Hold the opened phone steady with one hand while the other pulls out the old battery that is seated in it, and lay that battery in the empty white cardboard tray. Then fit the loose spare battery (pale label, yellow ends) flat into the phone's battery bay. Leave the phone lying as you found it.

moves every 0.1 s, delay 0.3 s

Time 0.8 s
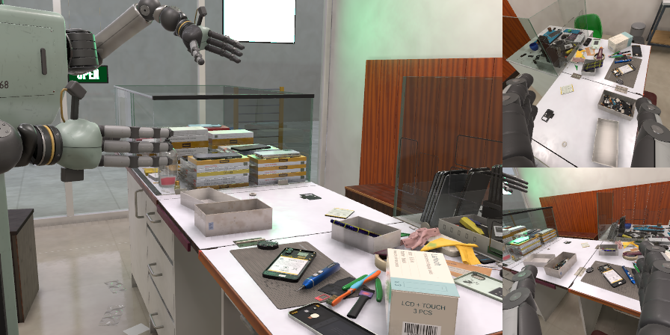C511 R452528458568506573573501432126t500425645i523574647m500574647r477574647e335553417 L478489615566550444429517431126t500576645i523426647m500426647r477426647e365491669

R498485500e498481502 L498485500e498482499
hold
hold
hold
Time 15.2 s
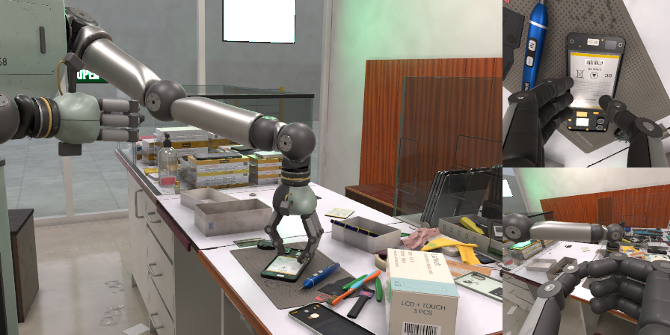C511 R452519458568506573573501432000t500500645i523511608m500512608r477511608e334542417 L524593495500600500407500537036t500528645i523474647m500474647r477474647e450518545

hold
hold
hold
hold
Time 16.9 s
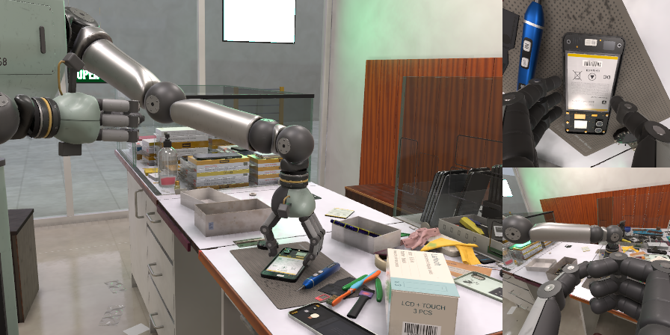C511 R452519457568506573573501432000t500500645i523511608m500512608r477511608e334542417 L523595495500600500407500537063t500541645i523460647m500460647r477460647e450519545

hold
Lt500498500i500502500m500502500r500502500
Lt500495500i500505500m500505500r500505500
hold
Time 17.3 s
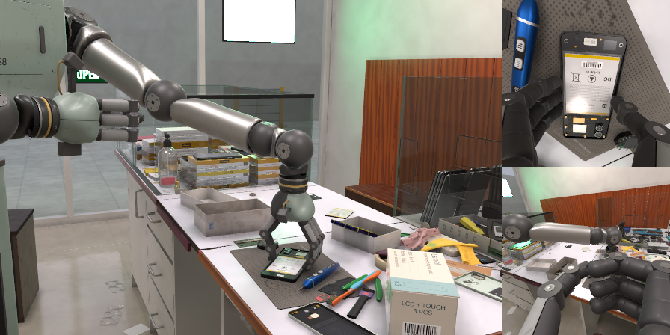C511 R452519457568506573573501432000t500500645i523511608m500512608r477511608e334542417 L523597496500600500407500537063t500541645i523460647m500460647r477460647e450518545

Lt500495500i500499500m500500499r500500499
Lt500495500i500499500m500499500r500499500
L497502502t500499500i500501500m500501500r500501500
Lt500494499i500505499m500504500r500504500
Lt500495499
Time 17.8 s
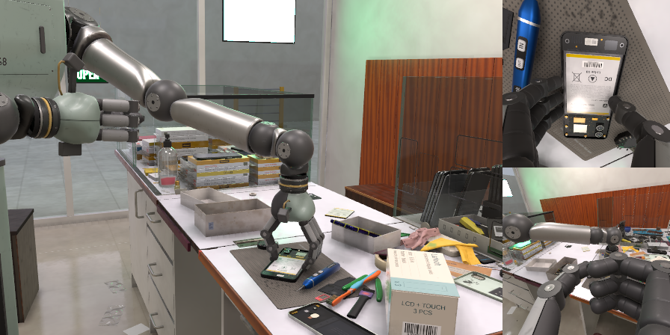C511 R452519457568506573573501432000t500500645i523511608m500512608r477511608e334542417 L523596496500600500407500537058t500538645i523461647m500462647r477462647e450518545

hold
Lt500494500m500504500r500504500
Lt500493499i500504500
Lt500492499m500504499r500504499
hold
Lt500490499i500504500m500505500r500505500
hold
Lt500488498i500505500m500504500r500504500
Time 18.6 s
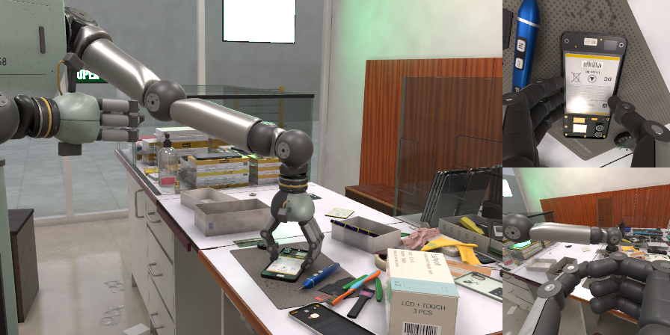C511 R452519458568506573573501432000t500500645i523511608m500512608r477511608e334542417 L523596496500600500407500537056t500538645i523464646m500463647r477464647e450518545

L498501502
L498500502t500486497m500505499r500505499
L498499502t500485497i500505499
hold
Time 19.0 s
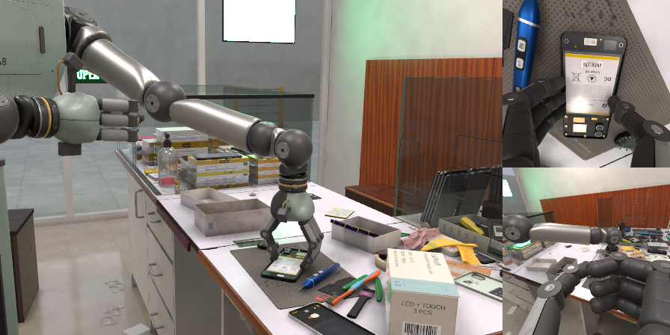C511 R452519458568506573573501432000t500500645i523511608m500512608r477511608e334542417 L523596496501600500407501537054t500537645i523465646m500466646r477466646e450518545

L498498502t500484497i500506499m500506499r500506499
L498497502t500483496m500507499r500507499
L498495501
L498493501t500481496i500508499m500508499r500508499
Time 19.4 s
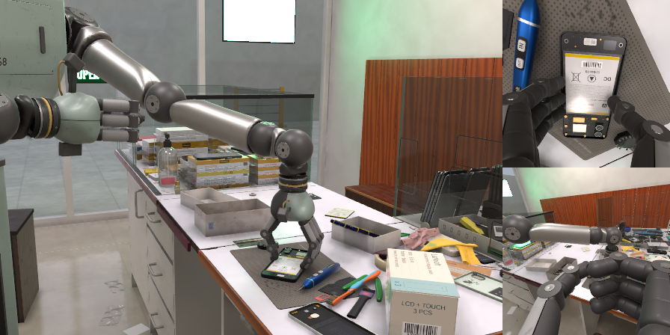C511 R452519457568506573573501432000t500500645i523511608m500512608r477511608e334542417 L523596496500600500407500537054t500537645i523465646m500465646r477466646e450519545

L498491502
L498490502t500480495m500509498r500509498
L498492502t500479495i500510498m500510498r500510498
hold
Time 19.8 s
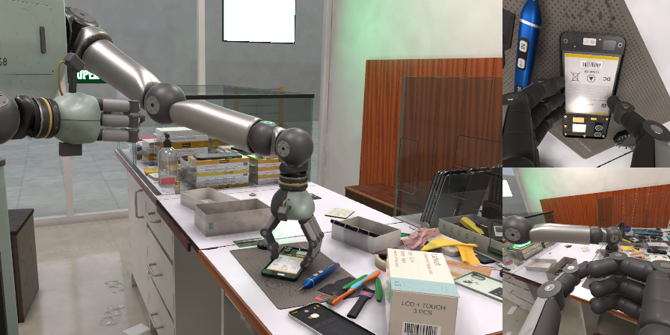C511 R452519457568506573573501432000t500500645i523511608m500512608r477511608e334542417 L523595495500600500407500537054t500536645i523465646m500465646r477465647e449519545

Lt500478494i500511498m500511498r500511498
hold
L499497502t500476494i500512498m500512498r500512498
L498490501500498500500t500475493r500513498
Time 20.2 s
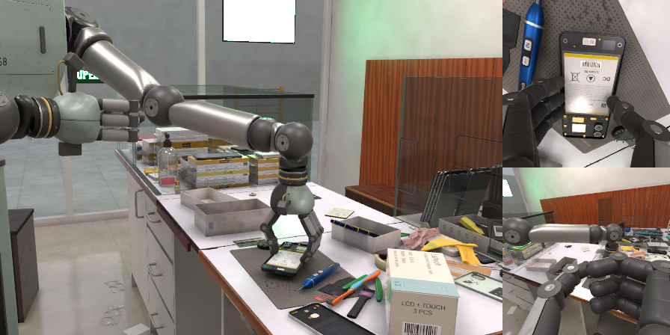C511 R452519458568506573573501432000t500500645i523511608m500512608r477511608e334542417 L523593496500600500407500537054t500536645i523464647m500464646r477465647e449521546

L498484501500494500500
L496485501500489500500t500473492i500513497m500513497r500514497
R499501501 L495488502500484500500
R500512498499502501500 L495493502500481500500t500472491i500514497m500514497
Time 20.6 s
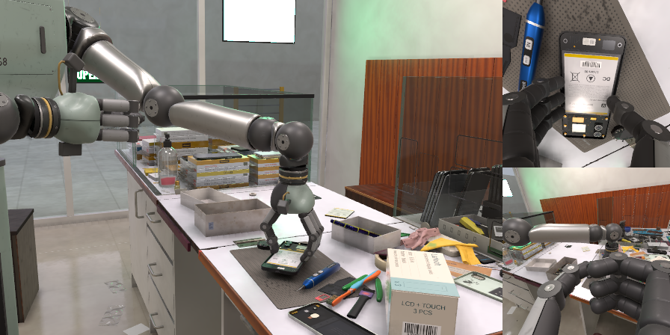C511 R452519457568506573573501432000t500500645i523511608m500512608r477511608e334542417 L523591496500600500407500536054t500536645i523464647m500464647r477465647e448521546

R500525494497504502500 L496497502500481500500
R501538491496506502500 L495499502500481500500t500470491i500515497m500515497r500516497
R502546489495507502500 L495499502500481499500
R502550488494508503500 L495499502500481499500t500469490i500516497m500516497
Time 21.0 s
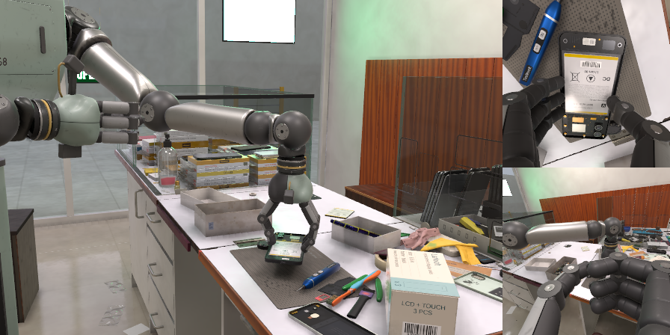C511 R452521457569507572573501431000t500500645i523511608m500512608r477511608e333542418 L522587496500600500401500515054t500536645i523464646m500464646r477465647e446524546

R503550490494508503500 L496498502500482500500t500468489i500517497m500517497r500517496
R507551496494509504500 L496499502500481500500
R511549503493510504500 L496499502500481500500t500466488i500518496m500518496r500518496
R516544514492510504500 L496499502500482500500
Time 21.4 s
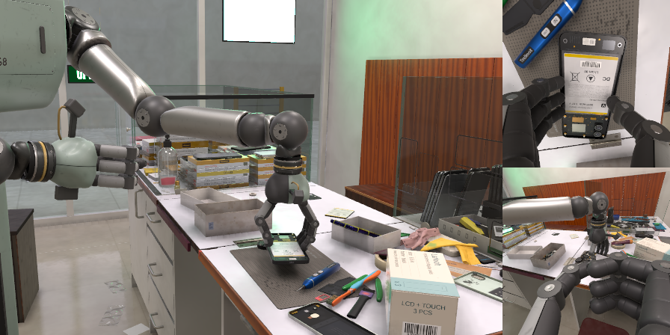C511 R454540452575514565565499424000t500500645i523511608m500512608r477511608e327544421 L520587496500600500401500486054t500536645i523464646m500464647r477465647e444527546

R521540524492511504500 L496498502500482500500t500465487i500519496m500519496r500519496
R524532532493511504500 L496498502500481500500
R526527538493511504500 L495499502500481499500t500464487
R527521540493510504500 L495500502500482499500
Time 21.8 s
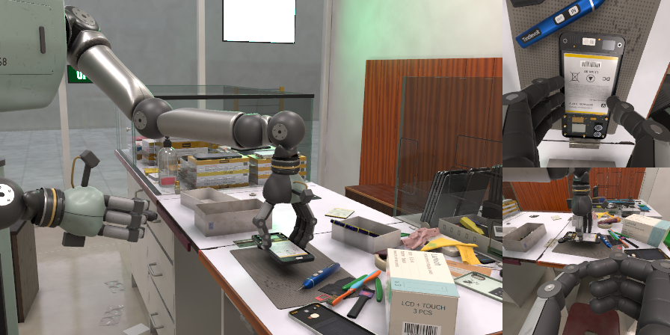C511 R459562452582524552555494416000t500500645i523511608m500511608r477511608e325549428 L519587496500600500409500459054t500536645i523464647m500464647r477464647e442529545

R527519543493510504500 L495501502500481500500
R527515544494510504500 L496501502500481500500
R528513546494509503500 L496503502501482500500
R528510546494508503500 L496508501500485500500
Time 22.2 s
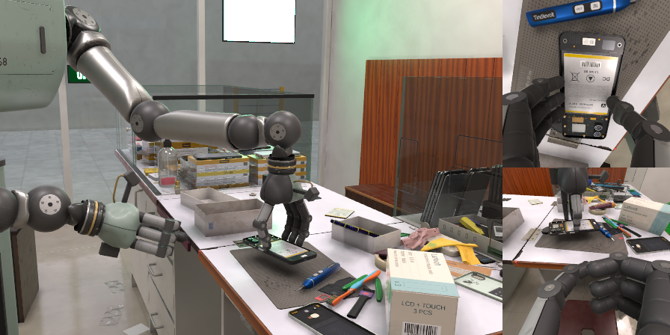C511 R470575467587534536542488410000t500500645i523511608m500511608r477511608e331558444 L517587497500600500424500435054t500536645i523464647m500464647r477464647e441530545

R528508546494508503500e529504539 L497512501500488500500
R527508543495508503500e532501535 L498514501
R527511538496507502500 L499512500500498500500
R527516526497504501500 L499509500
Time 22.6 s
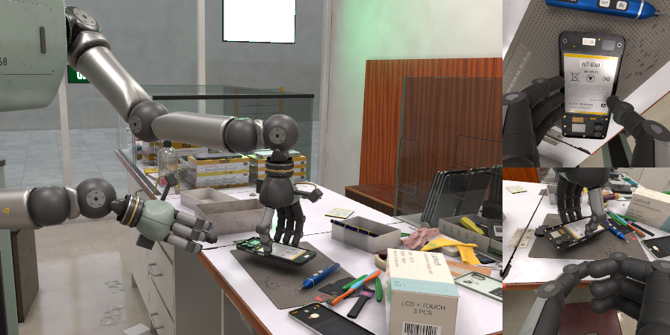C511 R483582486589541521531482407000t500500645i523511608m500511608r477511608e341563463 L516590497500600500444500417054t500536645i523464647m500464647r477464647e440530544

R524519514498502501500 L499505501
R519519506 L499502501
R514515502 L498500500
R507508500
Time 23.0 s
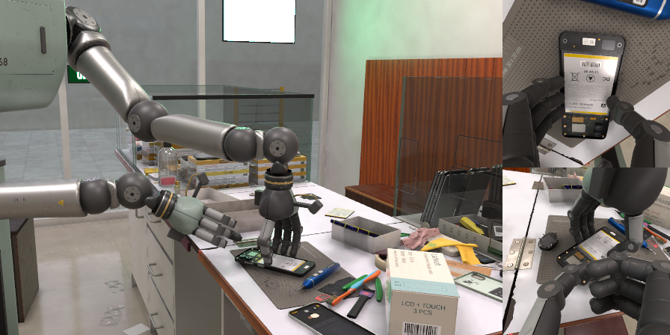C511 R495588501589545511523477405000t500500645i523511608m500511608r477511608e354563476 L516596497500600500449500414054t500536645i523464647m500464647r477464647e440530543

hold
L498500501
hold
hold
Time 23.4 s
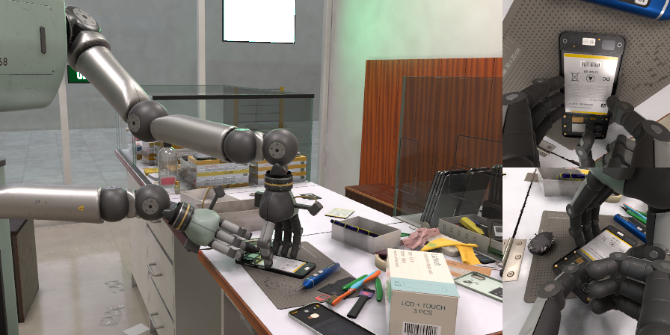C511 R502594503588546510522477405000t500500645i523511608m500511608r477511608e361561479 L516596497500600500449500414054t500536645i523464647m500464647r477464647e440530543

hold
hold
R498498500
hold
R499499500
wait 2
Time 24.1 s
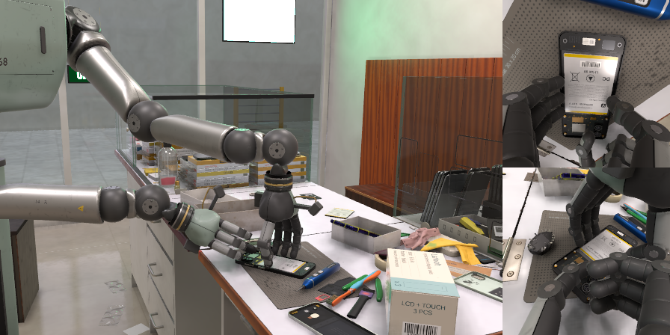C511 R502594503588546510522477405000t500500645i523511608m500511608r477511608e361561478 L516596497500600500449500414054t500536645i523464647m500464647r477464647e440530543

R506504498 L498499501t500467488i500517496m500518496r500518496
R511508497 L498498501t500481495i500509498m500509498r500509498
R509510498 Lt500498500i500501500m500500499r500500499
R503509500 Lt500505500i500497500m500497500r500497500
R498507500 L499497500t500506500i500497500m500497500r500496500
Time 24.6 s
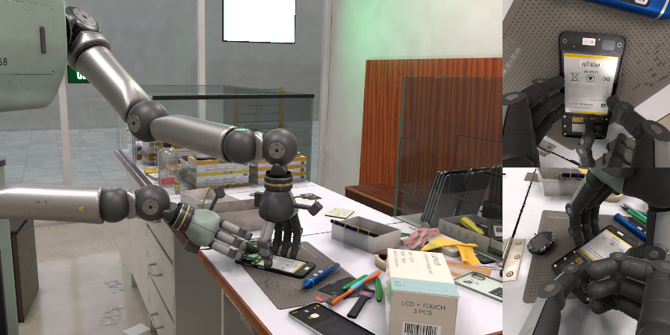C511 R503595503588546509522477405000t500500645i523511608m500511608r477511608e362561478 L515596497500600500449500414054t500536645i523464647m500464647r477464647e439530543

L499496500i500497500
R498507500r500500502 L500493500t500503500r500499500
Rr500500503 L500492501
Rr500500503 L500494500
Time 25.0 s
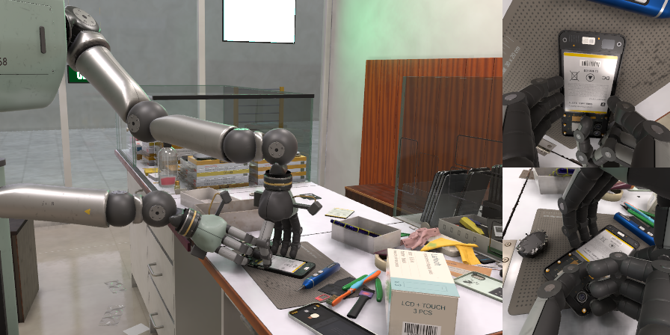C511 R505597502589545510522476405000t500500645i523511608m500511608r477511606e365560479 L515596497500600500449500414058t500538645i523462646m500462646r477462647e440530543

hold
Rt500500501 L499499500
Rr500500504
L500499500t500498500i500502500m500502500r500502500
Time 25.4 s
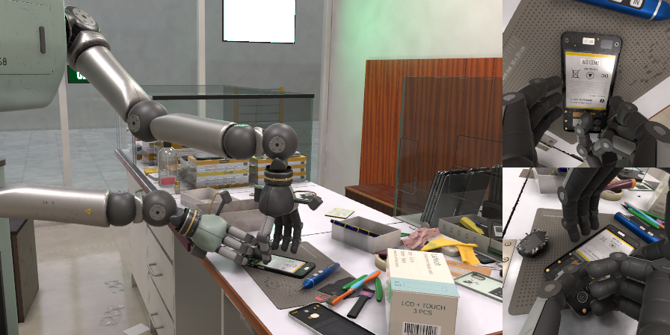C511 R505597502588546509522476406000t500500645i523511608m500511608r477511606e365560479 L515593497500600500449500414061t500541645i523461646m500461646r477461647e440530543

L504500499t500495500i500505500m500505500r500505500
R498506499r500500505 L507502496
L508503496t500495500i500505500m500505500r500505500
L506501497t500496500i500502500m500502500r500502500
R498506500r500500506 L503500498t500485497i500508499m500508499r500508499
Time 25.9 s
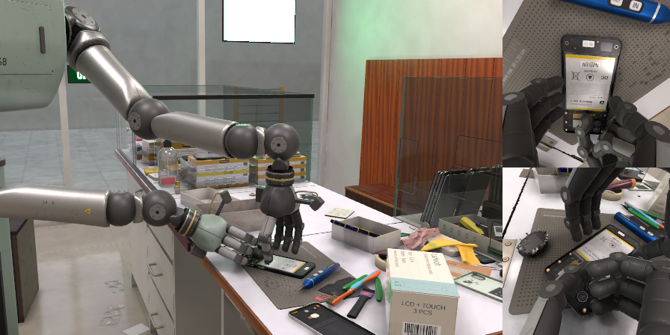C511 R505597502588546509522476406000t500500645i523511608m500511608r477511606e365560479 L517594497500600500449500414057t500538645i523464646m500464646r477464647e441529543

Lt500498500i500502500m500501500r500501500
Lt500490498i500506499m500506499r500506499
R499506500501500499500 Lt500505501i500498500m500498500r500498500
hold
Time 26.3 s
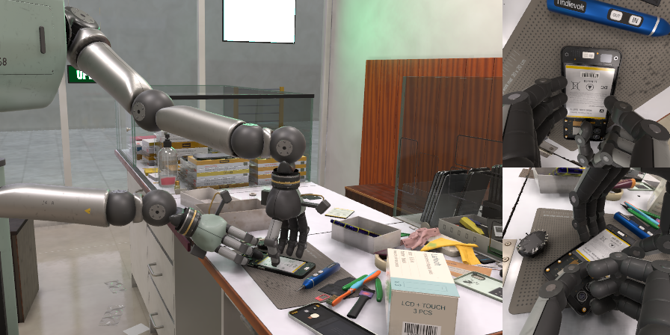C511 R505597502588546509522476405000t500500645i523511608m500511608r477511607e365560479 L519595495500600500449500414042t500530644i523469646m500469646r477469646e443523541

Li500497501m500497501
Rr500501506
hold
L500500500
Rr500502505
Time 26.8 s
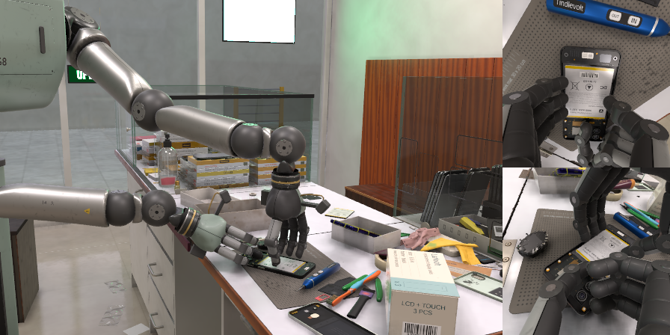C511 R505597502589546509522476405000t500500645i523511608m500511608r477511608e365560479 L519595495500600500449500414046t500533644i523468646m500468646r477468646e443523540

hold
hold
hold
L500501501
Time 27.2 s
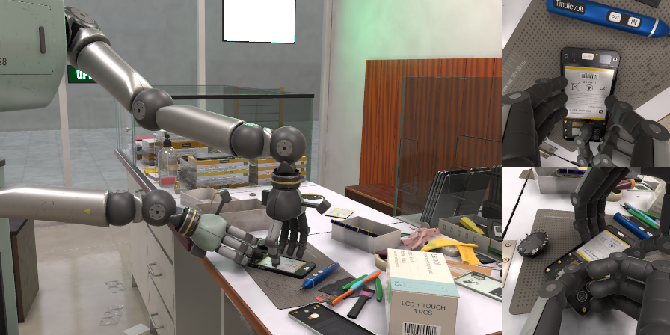C511 R505597502589546509522476405000t500500645i523511608m500511608r477511609e365560479 L519595495500600500449500414048t500533644i523468647m500468647r477468646e444523540

L500503502
Rr500501504 L500504502
L499504501
Rr500501503 L499504501
L499505501i500499500m500499500
Rr500500503
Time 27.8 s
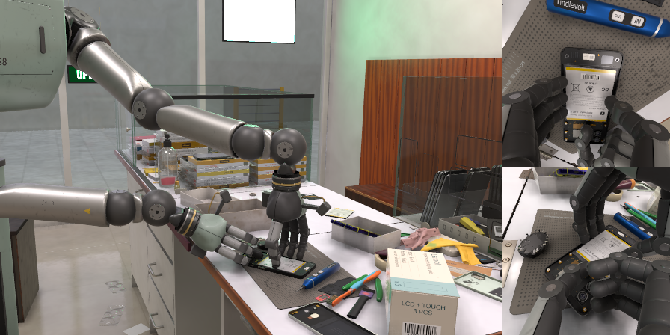C511 R505597502589545509522476405000t500500645i523511608m500511608r477511609e365560479 L519596496500600500449500414047t500533644i523468647m500468647r477468646e444523540

Li500498500
Lt500501501r500499501
Lm500498501
Rr500500502 Lt500499501i500500501m500501501r500501501
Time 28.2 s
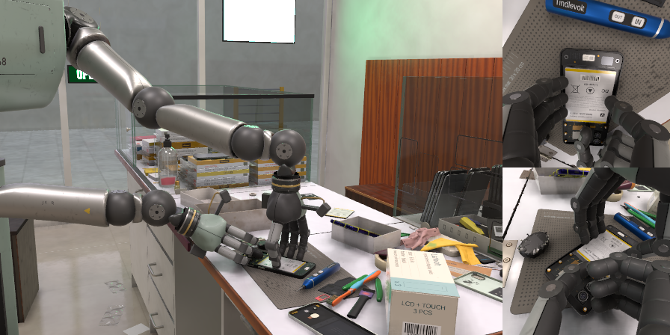C511 R505597502589545509522476405000t500500645i523511608m500511608r477512609e365560479 L519596495500600500449500414047t500533644i523469646m500469646r477468646e444522540

Lt500496500i500504500m500504500r500504500
Lt500495500m500505500r500505500
Li500505500m500505500r500505500
Rr500499502 L498504501500501500500t500495500m500505500r500505500
L498504501t500499500i500505500m500505500r500505500
Li500501500m500505500r500505500
L498505501i500499500m500505500r500506500
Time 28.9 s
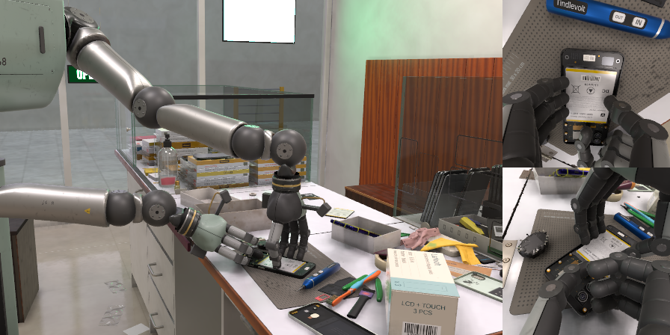C511 R505597502589545509522476405000t500500645i523511608m500511608r477512609e365560479 L520596495500600500449500414044t500532645i523470646m500470647r477470647e444522540

Li500499500m500506500r500501500
Lt500499500
Lt500493499i500503500m500504499r500504499
Lt500479494i500511498m500511497r500512497
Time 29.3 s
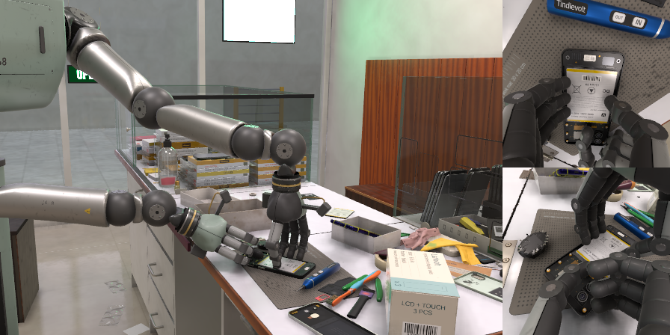C511 R505597502589545509522476405000t500500645i523511608m500511608r477511608e365560479 L520596496501600500448501414043t500533645i523471647m500472647r477473647e444522540

Lt500466486i500518495m500519494r500519494
Rr500499502 Lt500462483i500520494m500521493r500522493
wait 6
L498502501
L498500501
L498498501
L498496501
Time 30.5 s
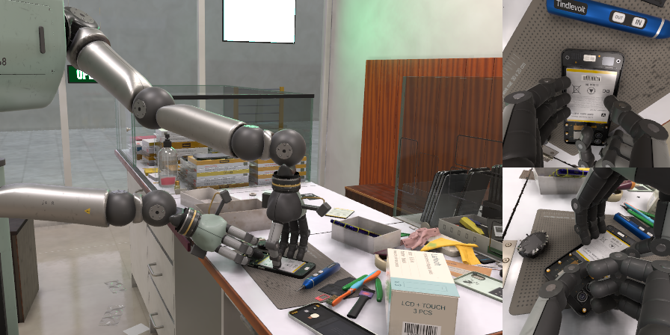C511 R505597502589545509522476405000t500500645i523511608m500511608r477511608e365560479 L520596495501600501448501414043t500533645i523472647m500472647r477472647e444522540

L498494501
Rr500500503 L498492500
L499492501
L500490500
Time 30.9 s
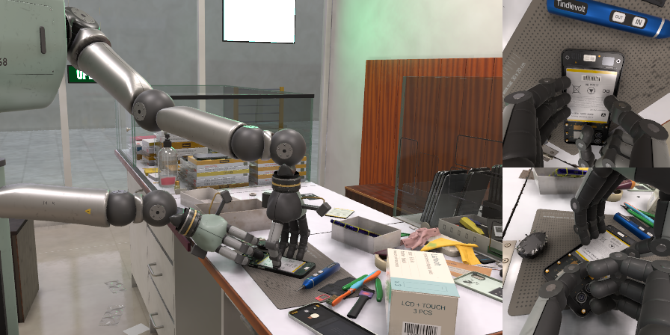C511 R506597502589545509522476405000t500500645i523511608m500511608r477511608e365560479 L520596496501600501448501414043t500533645i523472647m500472647r477472647e443523540

L500489500
L499488500
L499492501
Rr500500503
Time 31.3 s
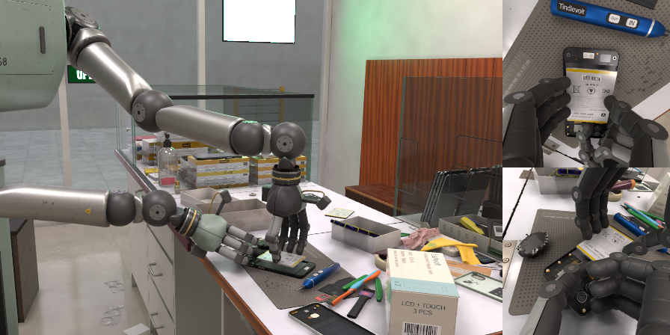C511 R505597502589545509522476405000t500500645i523511608m500511608r477511608e365560479 L519592495500600500448500415043t500533645i523472647m500472647r477472647e443524541

L499499501
hold
R497505500 L499499502
R494495499 L497496506499503498500
R489482497 L494492512498506496500
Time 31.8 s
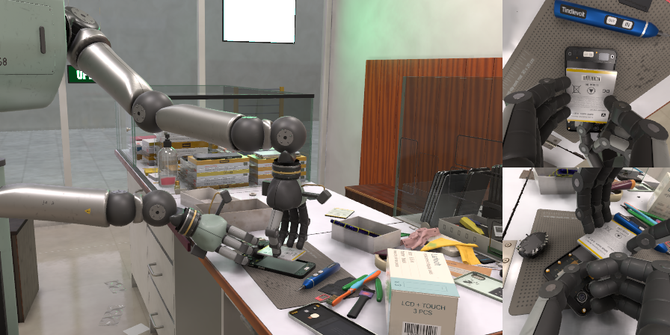C511 R505597502589545509522476405000t500500645i523511608m500511608r477511608e365560479 L519590496500600500448500415043t500533645i523472647m500472647r477472647e443524541

R480468491500500500500r500501500e480505489 L489490521498510494500
R471463483500500501500r500500498e475506484 L484489528498514492500
R476468467500500502500t500503498e480504480 L482492532499517493500
R483477455500500503500e488501477 L483493533500518494500
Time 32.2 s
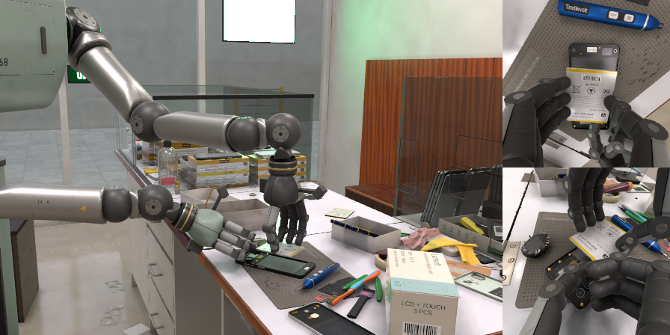C511 R503592501588546510522477405000t500500645i523511608m500511608r477511611e362561478 L518588499504600498443501418043t500533645i523472647m500472647r477472647e440530545

R484479451500500504500r500500499e491500476 L484491534502518496500t500466485i500501500
R480476455499500505500 L484490534504518497500
R474472460499499504500 L483489534505518498500
R471470466499499504500 L483489534505517499500
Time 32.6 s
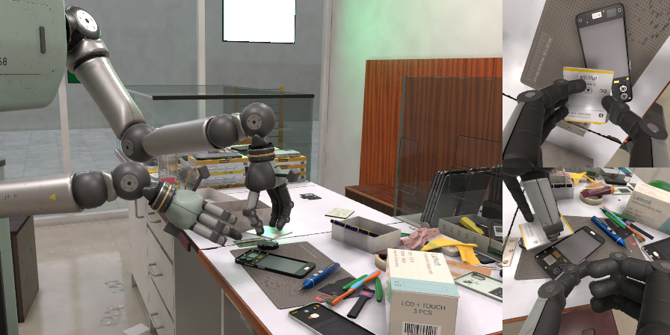C511 R493580486586550509523478405000t500499645i523511608m500511608r477511609e353562470 L511583513514599495425507434043t500529644i523491641m500469648r477469648e431546560

R473473471499500503500 L483490535505517499500
R479480479500500502500 L484491534505517499500
R489490489500500502500 L484493533505517499500e484509515
L484495534506518499500
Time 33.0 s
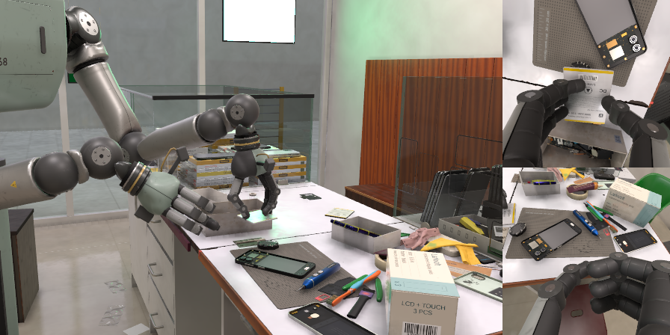C511 R482568470583555509525478406000t500500645i523511608m500511608r477511608e348563464 L504579528516599498411514457043t500529644i523490642m500469648r477469648e425553572

R500499500 L484497534506518499500
L484498534506517499500
L483498534506517499500
L483498533506517499500
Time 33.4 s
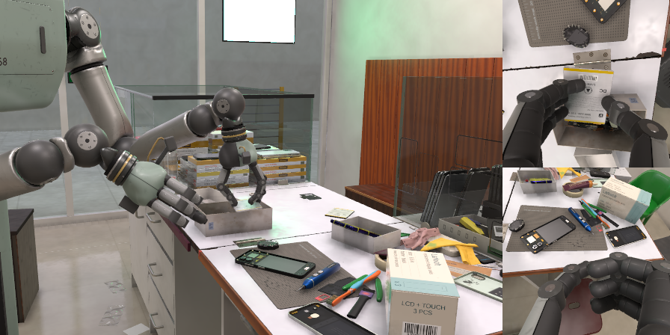C511 R478565465582557509526478406000t500500645i523511608m500511608r477511608e348563464 L498576543518598501403518484043t500529644i523490642m500469648r477469648e417557581

L484498533505517499500
L484498533505517498500
L483499534506517498500
L483499534506517499500
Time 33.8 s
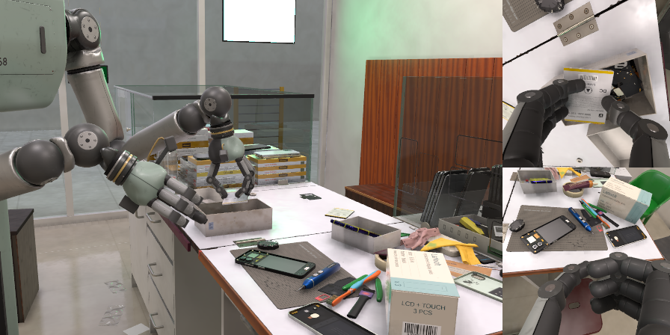C511 R478565466582557509526478406000t500500645i523511608m500511608r477511608e348563464 L491576557521598505403521511043t500529644i523490642m500469648r477469648e408561588

L484499533506518499500
L484501532506517498500
L483503533506517499500
L483505534505518500500
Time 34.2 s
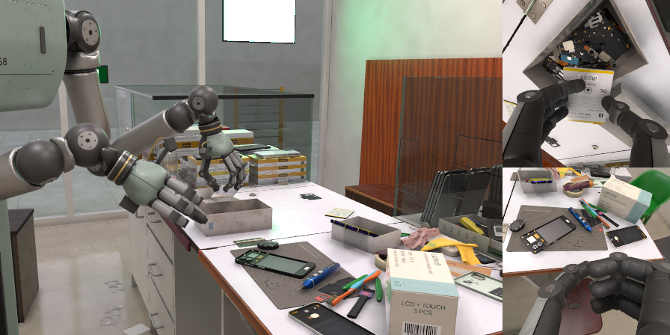C511 R478565466582557509526478406000t500500645i523511608m500511608r477511608e348563464 L484575572525597507410521538043t500529644i523490642m500469648r477469648e396563593

L484506533504518501500
L485506532504517503500
L486506532503517506500
L486506530502516508500
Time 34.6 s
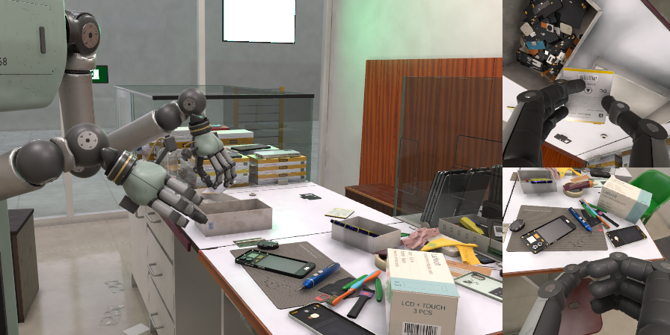C511 R478565466582557509526478406000t500500645i523511608m500511608r477511608e348563464 L477577587528596507423518561043t500529644i523490642m500469648r477469648e383564592

L489504524502513507500
L491503518501510506500
L495501510501506504500
hold
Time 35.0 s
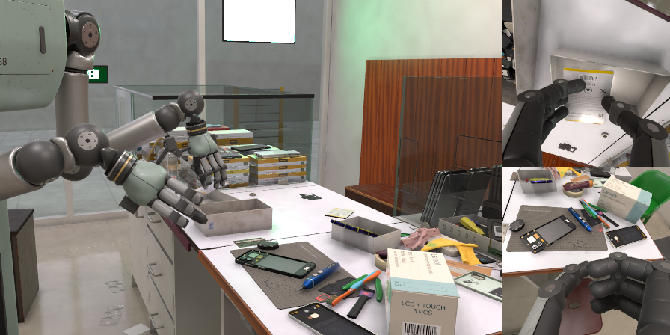C511 R478565466582557509526478406000t500500645i523511608m500511608r477511608e348563464 L471580600521598504439510579043t500529644i523490642m500469648r477469648e380564583

L499499501
hold
L499500501
L500507503500499501500
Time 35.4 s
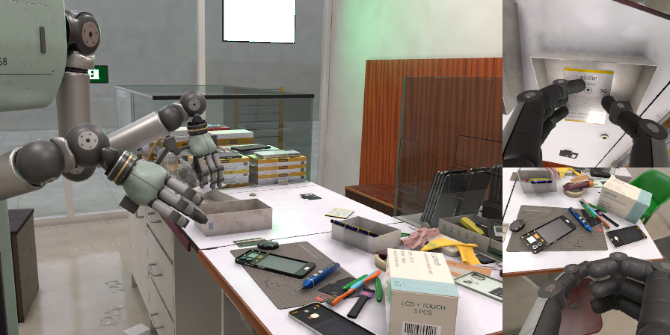C511 R478565466582557509526478406000t500500645i523511608m500511608r477511608e348563464 L470581604517598504445506583043t500529644i523490642m500469648r477469648e382564582

L501516506499498503500
L502527505497498509500
L503534503497499513500
L502529501498500510500
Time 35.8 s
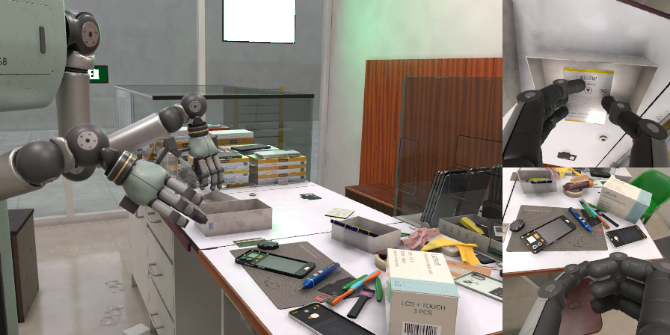C511 R478565466582557509526478406000t500500645i523511608m500511608r477511608e348563464 L470583605515599504444505583043t500529644i523490642m500469648r477469648e382564582

L500519500499500505500
L499508499
hold
L499504500
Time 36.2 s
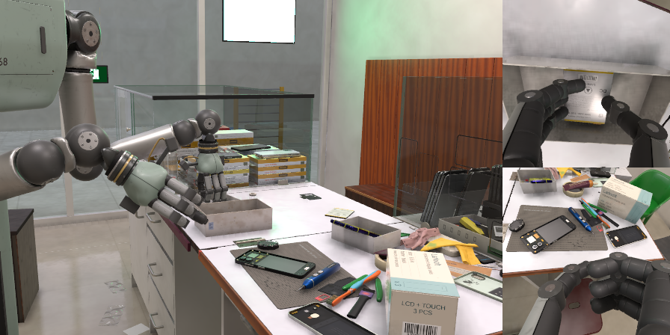C511 R478565466582557509526478406000t500500645i523511608m500511608r477511608e348563464 L471596606500600500442500582043t500529644i523490642m500469647r477469648e387564584

hold
hold
L499502500r500525493
L499501500t500475491i500494502m500519495r500519495
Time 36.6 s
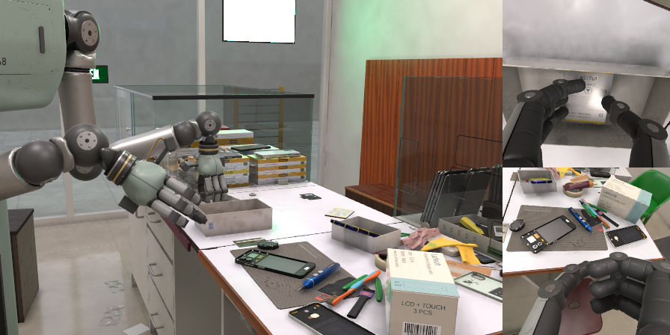C511 R478565466582557509526478406000t500500645i523511608m500511608r477511608e348563464 L471597606501600500442501582043t500529644i523490642m500469647r477469648e387564584

L499500500t500492498i500484504m500506498r500506497
Lt500505501i500478505m500498499r500498499
L499499500t500508501i500481503m500497499r500496499
L499498500500500500500t500509501m500496499
Lt500505501i500491501m500498500
